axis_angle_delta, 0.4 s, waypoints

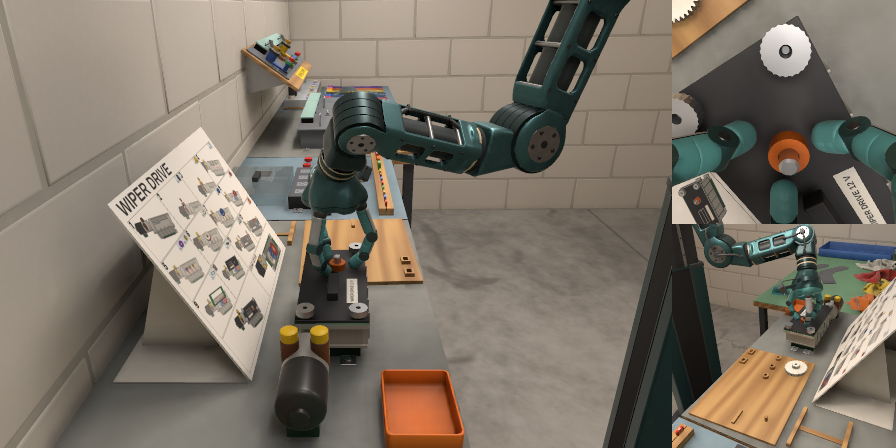R 416 197 954, 0 0 -100, -77 63 0, 40, tips 0 -28 152, 25 14 152, -24 14 152. Base. Camera 124 873 1329, 36 -85 -39, -92 -39 -2

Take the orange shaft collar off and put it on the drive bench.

position: -0.1 -0.2 0.1; rotation: -0.22 0.98 0.01 0.4; gripper: 3.1; thumb: 0.0 0.5 0.0; index: -0.4 -0.2 0.0; middle: 0.4 -0.2 0.0
base: 0.0 0.0 0.0
